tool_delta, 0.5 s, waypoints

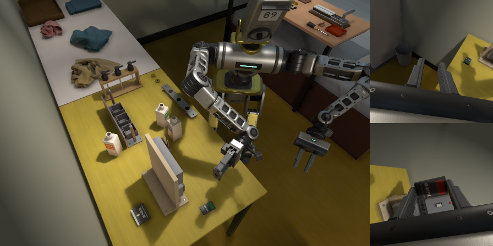R 120 776 383, -63 4 -78, -4 -100 -2, 57. L 431 797 415, -49 37 -79, -85 0 52, 28. Base. Camera 995, 0 79 62, 100 0 0

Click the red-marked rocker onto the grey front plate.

R498500502500500500490 L501502501500500500500 B501500402
